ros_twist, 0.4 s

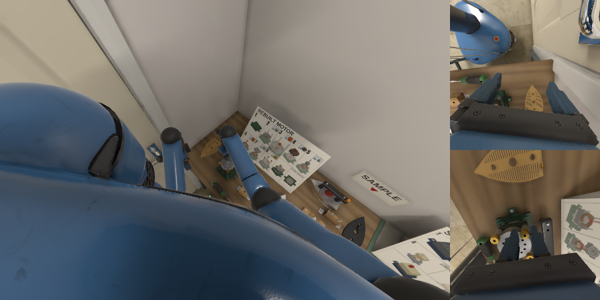R 436 169 104, 1 0 -100, 93 -36 1, 27. L 298 351 157, 1 0 -100, 61 79 0, 94. Base. Camera 88 26 903, 41 19 -89, 42 -91 0

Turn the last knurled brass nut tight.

right_twist: {linear: {x: 0.001, y: 0.001, z: -0.002}, angular: {x: 0.00, y: 0.00, z: 2.24}}
right_gripper: {position: 0.027}
left_twist: {linear: {x: 0.000, y: 0.000, z: 0.000}, angular: {x: 0.00, y: 0.00, z: 0.00}}
left_gripper: {position: 0.094}
cmd_vel: {linear: {x: 0.000, y: 0.000}, angular: {z: 0.000}}
